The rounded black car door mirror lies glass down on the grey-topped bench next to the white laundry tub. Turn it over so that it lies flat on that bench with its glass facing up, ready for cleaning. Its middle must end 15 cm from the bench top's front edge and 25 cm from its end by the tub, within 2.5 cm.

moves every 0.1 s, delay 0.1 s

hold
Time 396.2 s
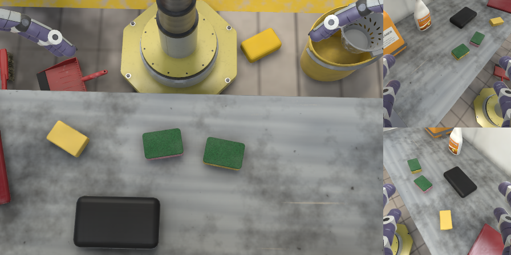C576 R421677307558565451441491420202t529383735i529616735m471616735r471384735e302707392 L581676315443568454435498576202t529617735i529383734m471383734r471617734e697694415

Rt500497499i500503499m500503499r500497499
Rt500489493i500511494m500511494r500489494
Rt500479485i500522487m500522487r500478487
Rt500475481i500526483m500526483r500474483
Rt500480484i500521486m500521486r500479486
hold
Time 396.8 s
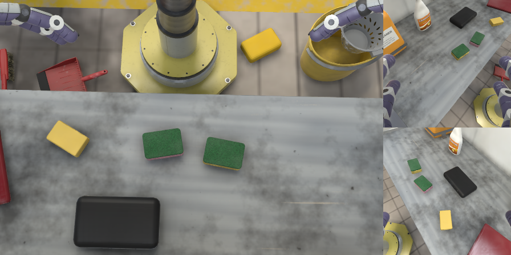C576 R421677307558565451441491420202t529358717i529641720m471641720r471359720e302707392 L581676315443568454435498576202t529617735i529383734m471383734r471617734e697694415

Rt500498498
Rt500501500
Rt500505504i500499500m500499500r500501500
R506505494501504500500t500514512i500487508m500487508r500513508
R516513484504509501500
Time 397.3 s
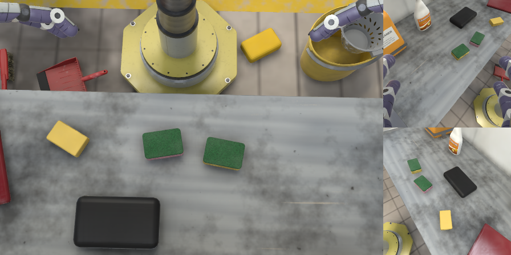C576 R421677307558565450441492420202t529355714i529647716m471647716r471353716e302707392 L581676315443568454435498576202t529617735i529383734m471383734r471617734e697694415

R525520475506513502500t500505504i500489506m500489506r500511506
R530525469507517502500t500504503i500498500m500498500r500502500
R531526468507518502500t500507504i500493502m500493502r500507502
R531527468506518503500t500501500i500496502m500496502r500504502
R530528467506518503500t500503500i500489506m500489506r500511506
